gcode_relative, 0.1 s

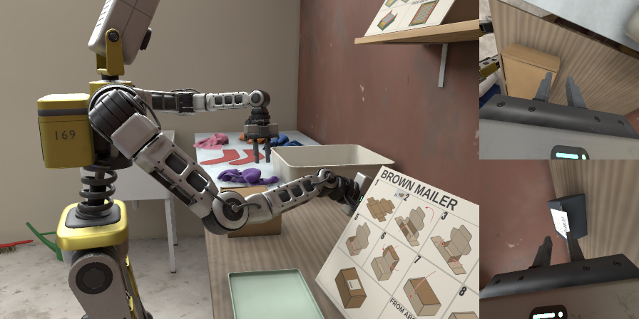R 721 -251 114, 91 -15 -38, -37 6 -93, 29. L 518 170 164, -1 -20 -98, 100 -7 0, 28. Base. Camera 40 -1064 484, 30 93 -23, 95 -31 0

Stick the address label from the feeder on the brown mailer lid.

T1 G91 G1 X7.3 Y-0.1 Z-7.0
